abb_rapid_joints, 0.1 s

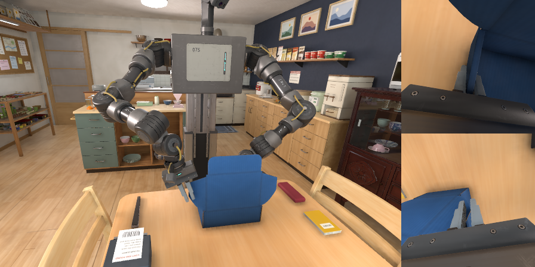R joints 55 26 -73 79 -66 -18 127, 532 -130 854, 5 34 -94, 5 -94 -34, 11. L joints 48 24 -107 88 -24 -59 128, 465 148 732, 48 2 -87, 3 -100 0, 9. Torso joints 861. Base. Camera 1139 -186 1290, -94 14 -31, 14 99 2
T_ROB_R: MoveAbsJ [54.8,26.2,-72.6,79.2,-66.2,-17.9,127.1], vmax, fine, tool0;
T_ROB_R: g_MoveTo 11.5;
T_ROB_L: MoveAbsJ [48.1,23.6,-106.5,88.2,-24.3,-59.1,127.8], vmax, fine, tool0;
T_ROB_L: g_MoveTo 9.1;
Set_torso [861.1];
Set_base [0.0,0.0,0.0];

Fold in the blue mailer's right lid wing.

T_ROB_R: MoveAbsJ [50.5,29.0,-72.7,91.3,-61.3,-28.2,130.6], vmax, fine, tool0;
T_ROB_R: g_MoveTo 11.7;
T_ROB_L: MoveAbsJ [48.3,23.3,-108.5,87.7,-21.0,-59.6,127.1], vmax, fine, tool0;
T_ROB_L: g_MoveTo 0.0;
Set_base [-0.1,0.0,0.0];
